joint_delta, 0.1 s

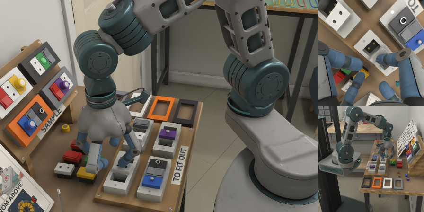R joints 39 -89 14 111 -1 56 -56, 409 168 914, -2 -1 -100, -30 95 0, 48, tips 0 -33 129, 28 0 154, 0 34 127, -32 0 157. Torso joints 552. Base. Camera 37 584 1453, 41 -70 -58, -86 -51 0

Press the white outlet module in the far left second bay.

R500494486504513499497501t500500500i496500502m500499500r500500500 B500500500
